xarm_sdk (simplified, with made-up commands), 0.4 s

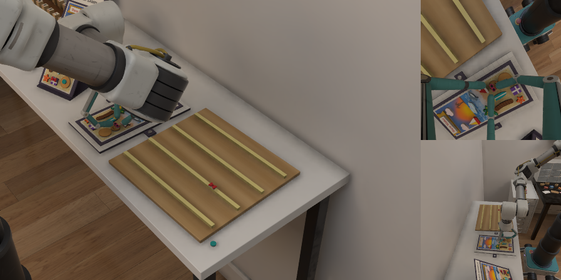R 405 125 9, 0 -3 -100, -52 85 -3, 24, tips 0 -18 168, 16 9 167, -16 9 167. Base. Camera -70 -912 925, 45 62 -65, 81 -59 0
arm.set_servo_cartesian([404.5, 124.5, 9.2, -178.5, -0.9, -148.7])
arm.set_gripper_position(116)
arm.move_thumb(0.0, -18.5, 167.5)
arm.move_index(15.6, 9.3, 167.5)
arm.move_middle(-15.9, 9.4, 167.2)
base.move(0.0, 0.0, 0.0)

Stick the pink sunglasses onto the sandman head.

arm.set_servo_cartesian([399.1, 114.3, 2.2, -176.0, -2.7, -148.8])
arm.set_gripper_position(126)
arm.move_thumb(0.0, -18.8, 167.5)
arm.move_index(17.0, 9.9, 167.4)
arm.move_middle(-16.4, 9.5, 167.1)
base.move(0.0, -0.1, 0.0)
